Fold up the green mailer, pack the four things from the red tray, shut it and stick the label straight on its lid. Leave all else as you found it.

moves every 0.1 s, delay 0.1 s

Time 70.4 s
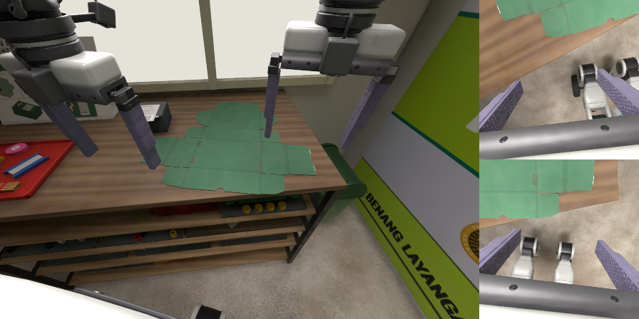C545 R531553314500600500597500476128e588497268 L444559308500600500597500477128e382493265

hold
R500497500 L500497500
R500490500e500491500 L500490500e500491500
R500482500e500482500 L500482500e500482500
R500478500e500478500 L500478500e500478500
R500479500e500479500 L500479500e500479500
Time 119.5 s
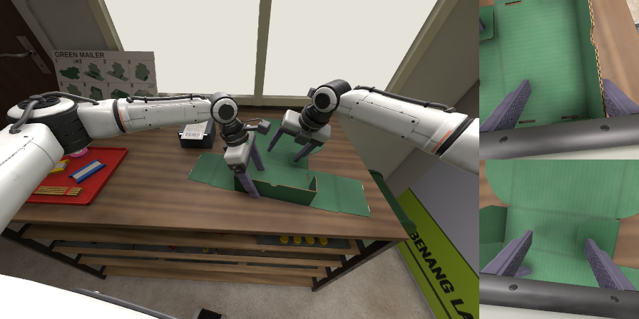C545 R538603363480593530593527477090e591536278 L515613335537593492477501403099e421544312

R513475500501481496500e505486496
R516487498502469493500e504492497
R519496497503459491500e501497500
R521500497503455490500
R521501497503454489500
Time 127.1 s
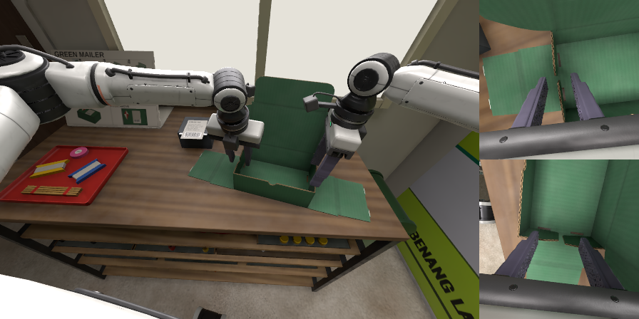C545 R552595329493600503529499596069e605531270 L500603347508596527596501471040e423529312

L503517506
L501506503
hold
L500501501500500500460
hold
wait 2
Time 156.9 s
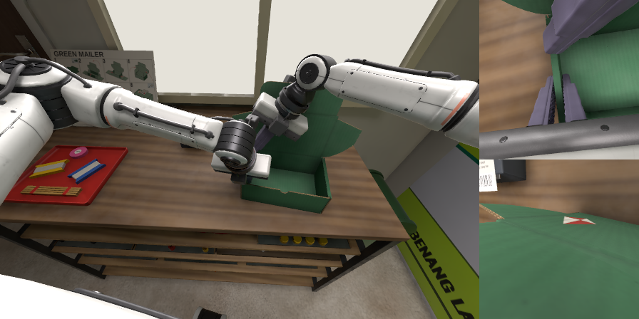C545 R507591344457589512588545483000e586529280 L504609335509590543598500480013e425530312

R527478486504500500500e532483483 L500501500500500500487
R542480482507500500500e547487472
R550490481509500501500e554495463
R554493481510499501500
R555493480511499500500
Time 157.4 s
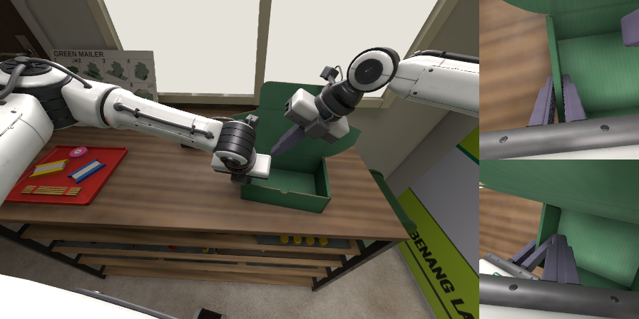C545 R529583335456586524587548490000e610524264 L504609335509590543598500480009e425530312

R555493481511499500500
R556495482510499501500
R557497486508499501500e530508449
R557497489507499500500
R556497491506499500500
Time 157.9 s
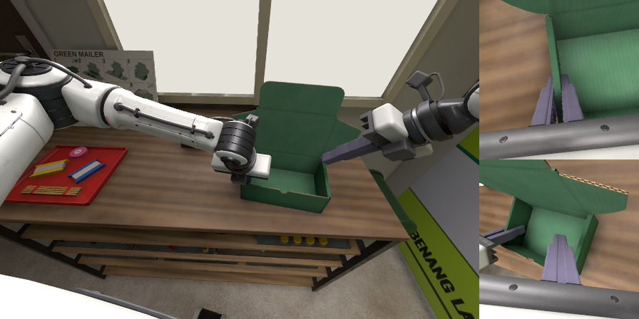C545 R560580327454580540587550500000e630529235 L504609335509590543598500480009e425530312

R554499494506500500500
R546501507504500499500
R535501520502500499500
R525503531
R519503536e491498529
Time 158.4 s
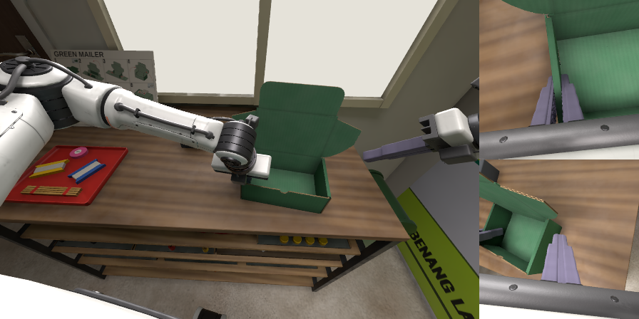C545 R583580333454577545587549504000e632533230 L504609335509590543598500480009e425530312

R507502534
R495501528
R483501516
R476500505
R476499490502500499500
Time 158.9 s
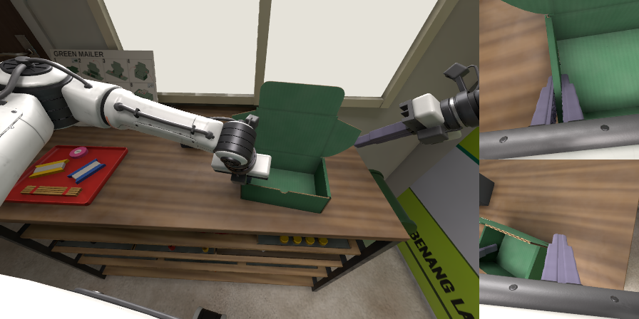C545 R579581345455577545587549504000e627532241 L504609335509590544598500480009e425530312

R478499477503500499500
R475499474503500500500
R471500477502500500500e505495486
R469500484500502497500
R468499491499503493500
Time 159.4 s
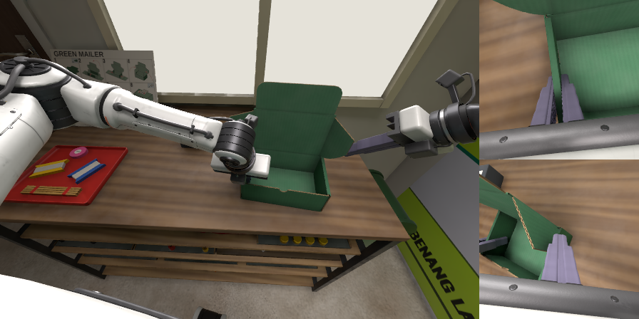C545 R566580334459577549589546504000e630529235 L504609335509590543598499480009e425530312

R468500500500504490500
R470500508502506489500
R473500516503506488500
R477500522502506488500
R485501528500505492500
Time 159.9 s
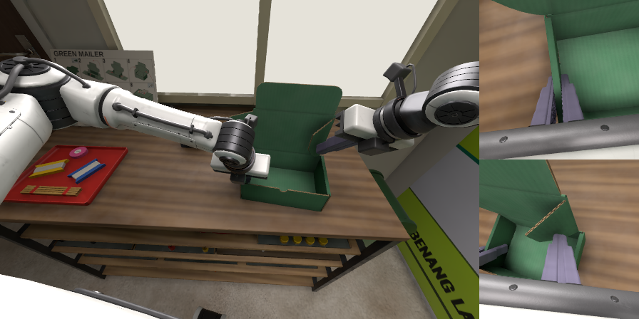C545 R551580339481582554597525495000e619521252 L504609335509590543598499480009e425530312

R493501531500503496500e476492527
R497501520e487496514
R500500505
R502500487
R502498473500499501500
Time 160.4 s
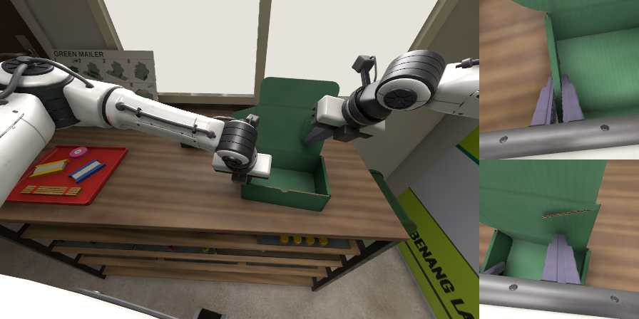C545 R549581345486583554597522492000e614519258 L504609335509590544598500480009e426530312

R502497467
R501498466500499502500
R500499466500499502500
R501499468500499501500
R501499480e509499486
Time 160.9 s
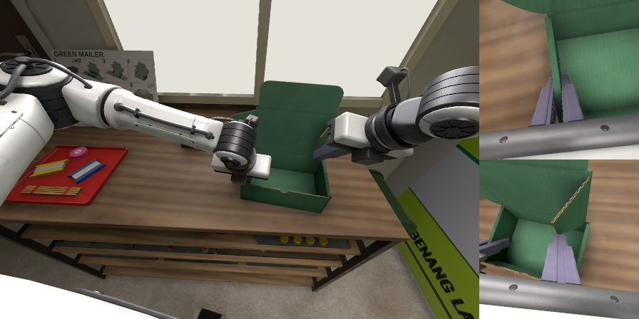C545 R550579327483582554597524494000e623520247 L504609335509590544598500480009e426530313

Re503498495
hold
hold
hold
hold
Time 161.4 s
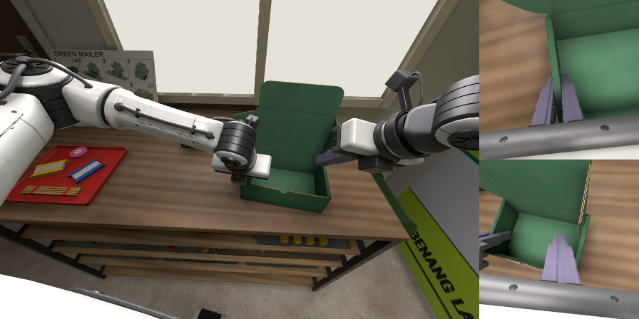C545 R550579325482582554597524494000e623520246 L504609335509590544598500480009e426530313

L500500500500500500525
hold
hold
hold
hold
hold
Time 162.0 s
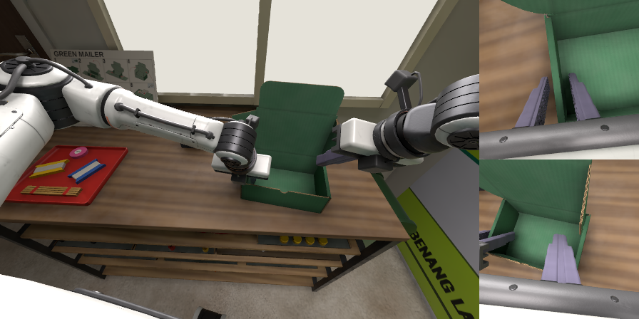C545 R550579325483582554597524494000e623520246 L504609335509590544598500480034e426530313

R511497493499501498500 L499488497
R532491480496504493500 L498466492
R547489472495506490540e511491472 L495453490501499500534e493473494
R549492473495506490500e511494470 L489456491500496500500
R548499477495505491500e511501471 L480467498500484501500
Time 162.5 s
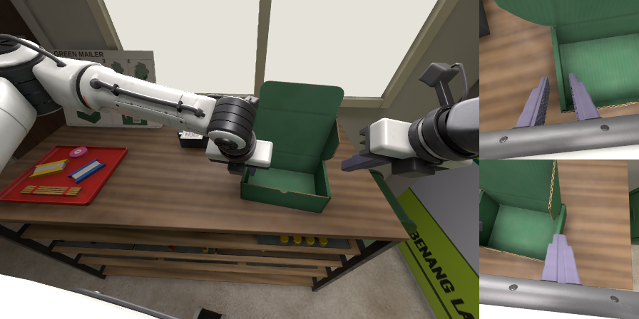C545 R567575316496587550598512486012e628518235 L502592332509589544598500482044e422521311

R547505482495504493500 L469479505500468501500
R546508484496504494500 L460488508500457501500
R545509485497504495500 L452494510501454502500
R535507489497503496500 L446498510501460502500e489498497
R517504495 L441501508501471501500e472501492
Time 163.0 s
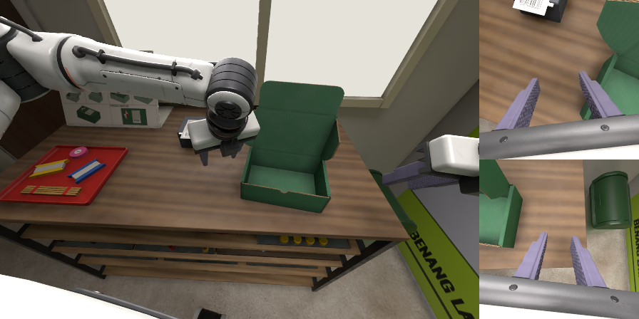C545 R590579307508589544598501479040e633523220 L479585336476589539586501551068e420517309

R503501499 L436503507500479501500e459504487
R499500500500500499500 L431505507500481501500e454507482
L431505506501482501500e453508478
L431506505500482501500e457509476
L430506506500482501500e461510474
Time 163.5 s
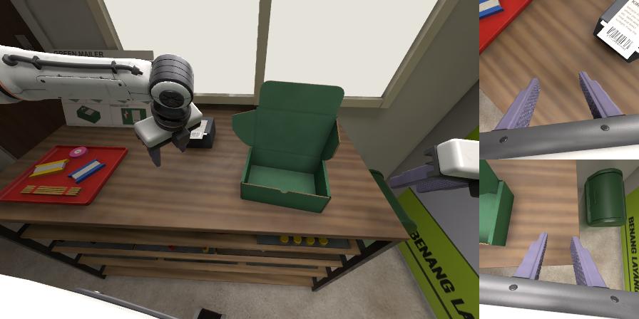C545 R591579307509590544598500479040e633523220 L442588339462588528561501579068e396521299

L430505506500482501500e463512472
L431505505500482501500e468511472
L432506505501482502500e473509473
L431506505501482502500
L431505506501481501500
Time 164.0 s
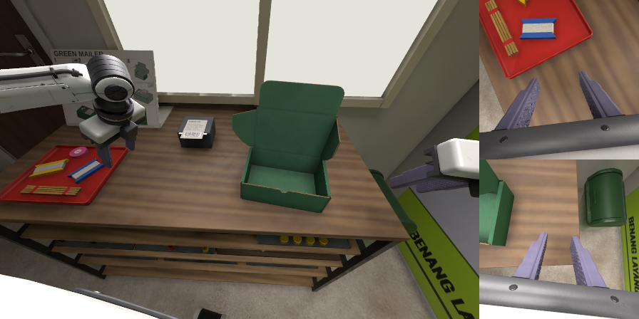C545 R591579307509590544598500479040e633523220 L404591342454588513531502595068e379527283

L432505506501481501500
L432505506501482501500
L432505505500482501500
L432505505500482502500e498501497
L434505506501483502500e501499502
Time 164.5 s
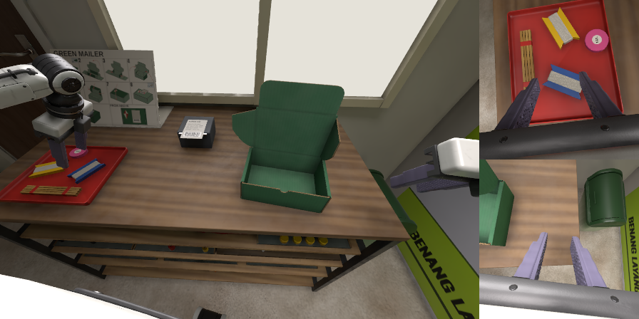C545 R591579307509590544598500479040e633523220 L366594344451587496495502600068e374531276

L435506507502483501500e504499507
L442511507501482501500
L453519507501481502500
L469518506501485502500
L487508504
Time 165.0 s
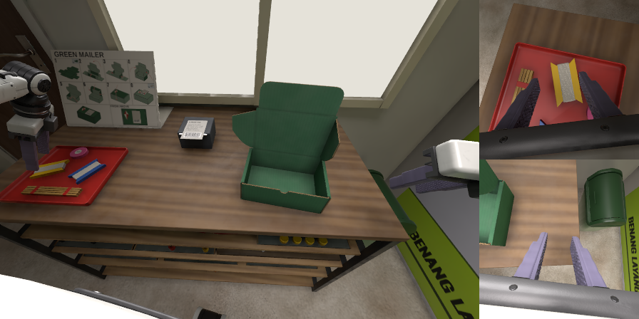C545 R591580307509590544598500479040e633523219 L338602346454587480462501593068e380533285

L499501503501499501500
hold
hold
hold
hold
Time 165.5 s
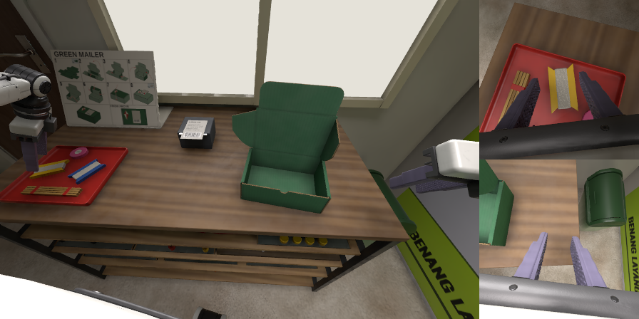C545 R591580307509590544598500479040e633523220 L338602347454587480461500592068e381533286

R500499500
hold
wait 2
L499511500
L497521499
L498523500500501500500
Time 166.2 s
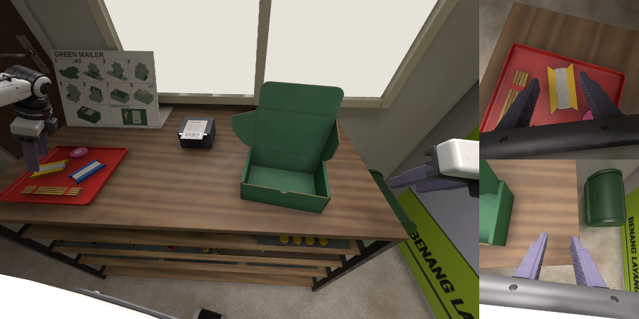C545 R591579307509590544598500479040e633523220 L337605347454586480461500592068e381535287

L500518500
L500510500
hold
hold
L500500499500500500460
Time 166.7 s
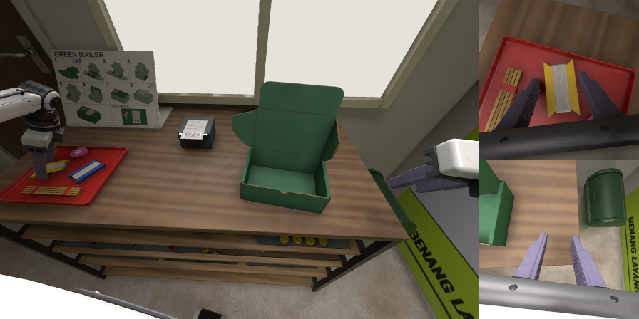C545 R591579307509590544598500479040e633523220 L337611347454586481462500593068e381536287

L500500499500500500460
L500500500500500500460
L500500500500500500460
L500500500500500500490
L500500500500500500490
L500500500500500500490
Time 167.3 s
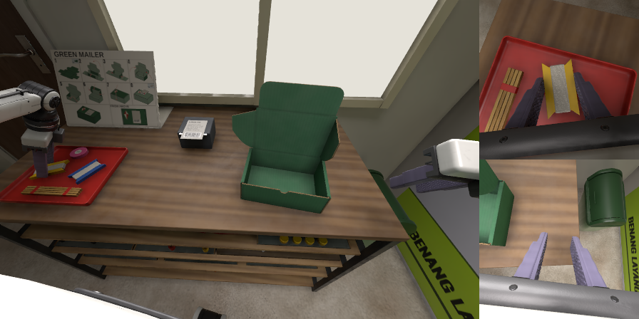C545 R591579307509590544598500479040e633523220 L337612346454586481462500593051e381536287

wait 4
L501483500
L506467500500501500500
L524468499500506500500
L541479497500512500500e486489480
L553487496500516500500
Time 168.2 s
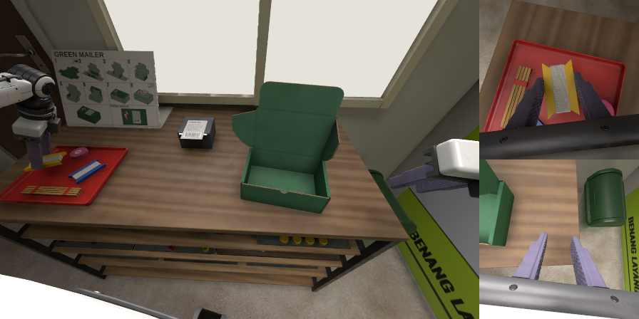C545 R591579307509590543598500479040e633523220 L347599346452586486472499596051e376532281

L561491495499517499500
L564493495499517499500
L565493496499517500500
L565493496499518500500e505495507
L566493495499518499500e508492511
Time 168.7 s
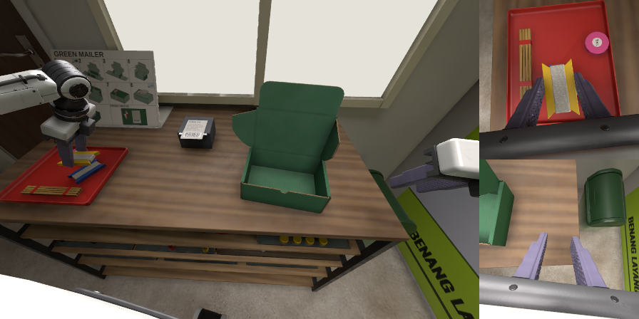C545 R591579307509590544598500479040e633523220 L380595344449586503505499600051e375530278

L566493495499518499500e511492515
L566493495499518499500e515492519
L567494496499518499500e520490523
L567493496499518499500e524489525
L567493495499519500500e527489526
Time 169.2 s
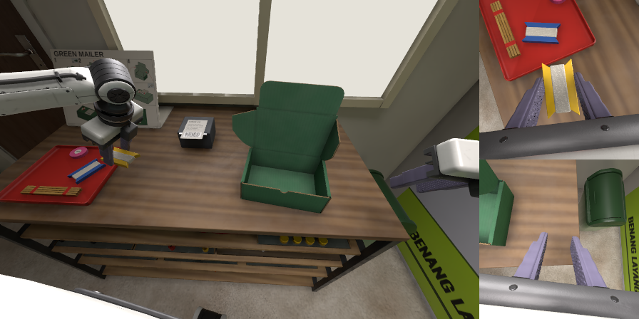C545 R591579307509590544598500479040e633523220 L416590342453586519538500592051e384525289

L566493495500519500500e530490526
L566493495500518499500e535490526
L567494495499518499500e538488525
L567494495499519499500e542489523
L566493495500519499500e543491520
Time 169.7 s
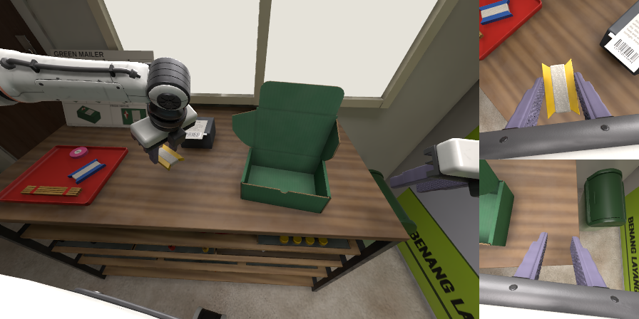C545 R591579307509590544598500479040e633523220 L453586339463586534568500573051e404519303

L566494496500521499500e543491516
L567495497500523499500
L568496497500526500500
L569498498500529500500
L569499498500530499500e535497505
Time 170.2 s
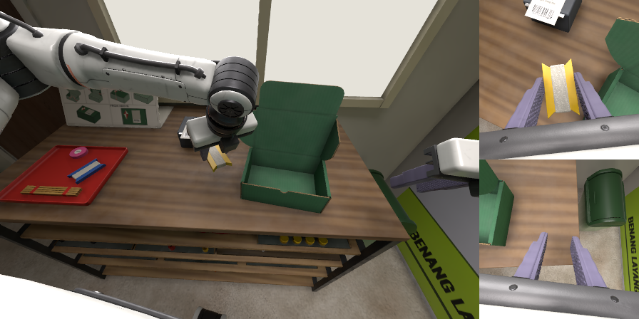C545 R591579307509590544598500479040e633523220 L490584337481586547593501536051e428516311

L569499497500530499500
L567498497500530499500
L564500497500528499500
L557503498500521499500e530504500
L547505498500514499500e530503498
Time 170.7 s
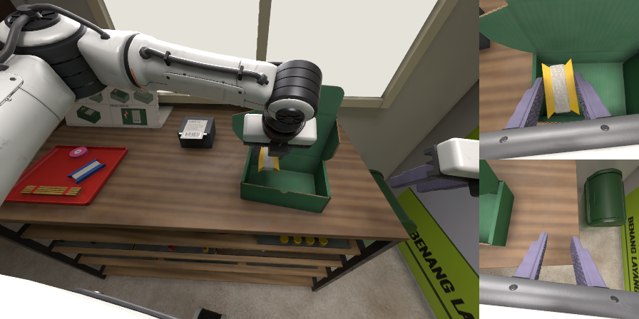C545 R591579307509590544598500479040e633523220 L525584335506587549599501486051e447517311

L527504499501507499500
hold
hold
L499500501
L500503501
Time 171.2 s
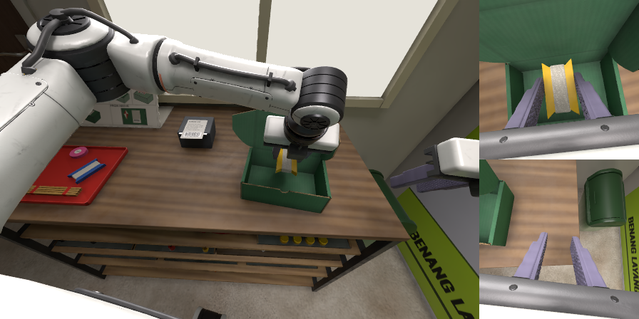C545 R591579307509590544598500479040e633523220 L532585335510587549598500480051e451518311

L500516500
L500530500
L500537500
L500537500
L499534500e502517502
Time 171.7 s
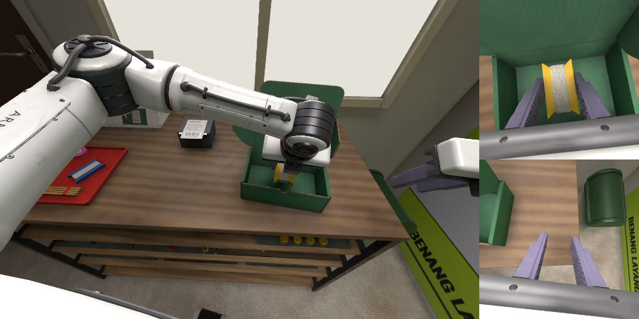C545 R591579307509590544598500479040e633523220 L532600335510587549598500480051e452526312

L500530500e503513501
L500523500
L500516500500500500513
L500508500
hold
